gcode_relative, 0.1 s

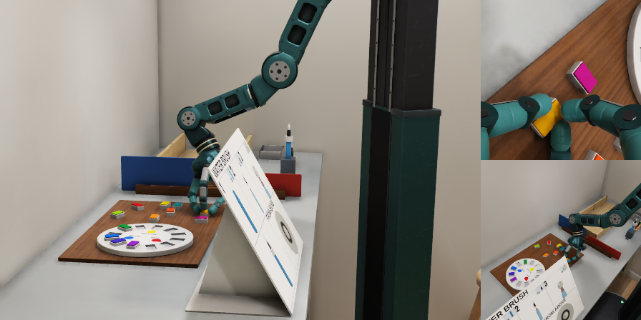R 412 6 33, 29 57 -77, 95 -5 32, 13, tips 0 -18 151, 8 5 148, -15 8 151. Camera 887 1880 567, -28 -94 -21, -96 29 1

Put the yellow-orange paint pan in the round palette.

G91 G1 X0.1 Y0.0 Z2.6 A0.0 B0.0 C0.0 S0.0
